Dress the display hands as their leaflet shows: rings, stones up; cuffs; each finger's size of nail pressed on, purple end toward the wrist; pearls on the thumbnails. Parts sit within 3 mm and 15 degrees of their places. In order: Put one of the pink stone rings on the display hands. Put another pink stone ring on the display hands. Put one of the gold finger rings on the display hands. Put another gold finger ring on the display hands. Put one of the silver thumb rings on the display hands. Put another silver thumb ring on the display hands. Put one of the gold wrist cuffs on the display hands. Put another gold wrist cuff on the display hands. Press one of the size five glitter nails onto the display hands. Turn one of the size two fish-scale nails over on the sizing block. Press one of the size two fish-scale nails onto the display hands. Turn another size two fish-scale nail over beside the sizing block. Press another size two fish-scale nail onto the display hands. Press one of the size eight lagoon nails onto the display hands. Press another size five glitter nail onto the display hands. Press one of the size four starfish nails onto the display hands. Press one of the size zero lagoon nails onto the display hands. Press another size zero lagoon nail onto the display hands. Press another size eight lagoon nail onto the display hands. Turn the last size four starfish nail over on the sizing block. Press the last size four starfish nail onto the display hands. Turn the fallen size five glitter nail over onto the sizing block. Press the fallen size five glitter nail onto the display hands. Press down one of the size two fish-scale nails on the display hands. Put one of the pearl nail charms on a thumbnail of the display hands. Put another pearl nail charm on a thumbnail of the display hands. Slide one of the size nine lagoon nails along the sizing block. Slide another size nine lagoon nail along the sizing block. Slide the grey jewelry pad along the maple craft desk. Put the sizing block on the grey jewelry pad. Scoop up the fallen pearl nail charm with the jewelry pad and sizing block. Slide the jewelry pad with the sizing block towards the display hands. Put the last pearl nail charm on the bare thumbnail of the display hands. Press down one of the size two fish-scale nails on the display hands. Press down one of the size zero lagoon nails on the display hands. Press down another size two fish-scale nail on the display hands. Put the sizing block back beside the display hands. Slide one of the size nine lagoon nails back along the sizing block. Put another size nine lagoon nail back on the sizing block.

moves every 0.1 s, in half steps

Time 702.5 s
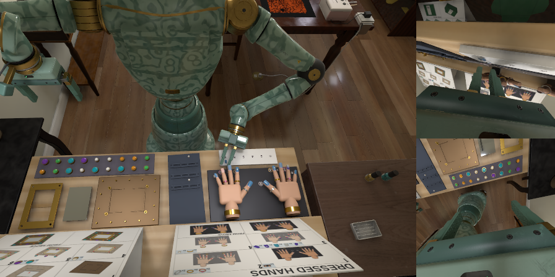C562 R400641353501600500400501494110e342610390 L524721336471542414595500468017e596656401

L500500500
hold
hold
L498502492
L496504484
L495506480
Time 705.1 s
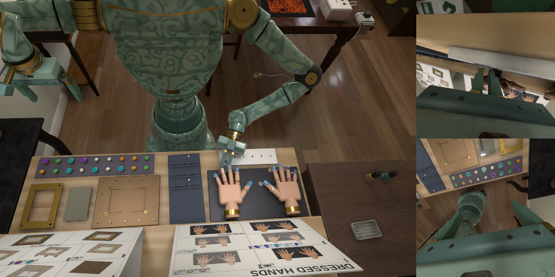C562 R400641353501600500400501494110e342610390 L523723331471542414595500468011e594658398

hold
hold
L504496508e504492500
L507492518
L511490528504504498500
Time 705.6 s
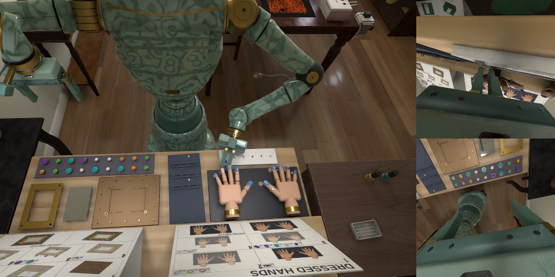C562 R400641353501600500400501494110e342610390 L524722333471542414595500468011e595656399

L515492536512510492500
L517494532525520477500
L517494524537532467500
L517494518543538465500
L515494518545538465500
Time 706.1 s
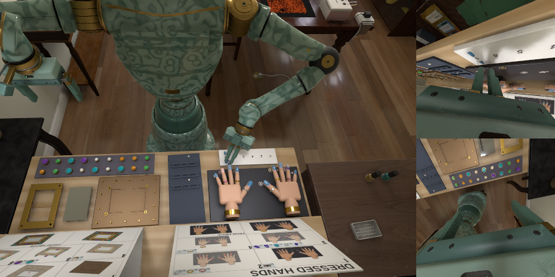C562 R400641353500600500400500494110e342610390 L528721341466572439582491444011e600641399

L513494518545538465500e480406437
L515492518545538463500e464408427
L518492515545538459500e450410421
L520494513543540457500e440430424
L520496511537540451500e442460434
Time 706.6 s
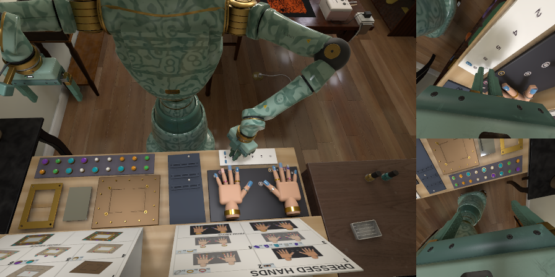C562 R400641353500600500400500494110e342610390 L533719345484597483553494416011e591619382

L520498511529540447500e442488440
L522502509520542443500e442510444
L522504503512542442500e440520446
L524506501506542440500e439532450
L524506501504542440500e439542456
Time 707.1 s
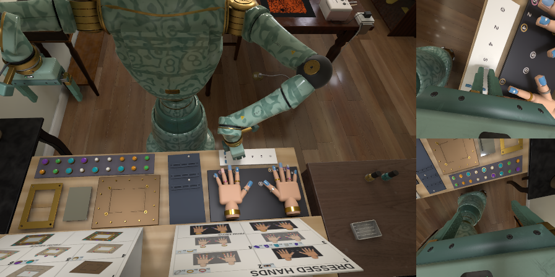C562 R400641353500600500400500494110e342610390 L539721347533594494512489401011e576622367

L522504501504542440500e437550460
L522506503504542440500e441558468
L520506501502540444500e447564477
L518504501503536450500e458564487
L512504502503528462500e470554495
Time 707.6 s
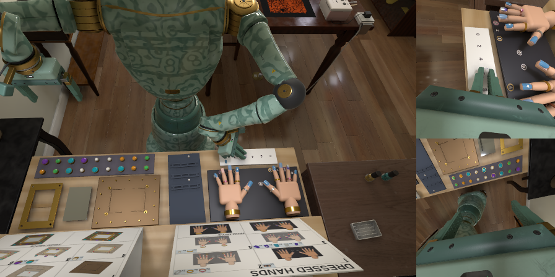C562 R400641353500600500400500494110e342610390 L545723348570568479473498404011e563637360

L506502502501518474500e482540501
L502500500500510486500
hold
hold
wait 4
L500502502
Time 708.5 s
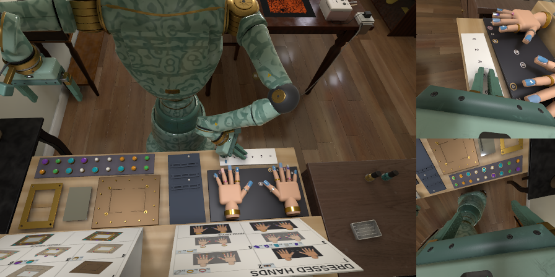C562 R400641353501600500400501494110e342610390 L546723348574562474467500406011e560642360

L500506502
L502506500
L500504500
L500502502
L500502502500500500509
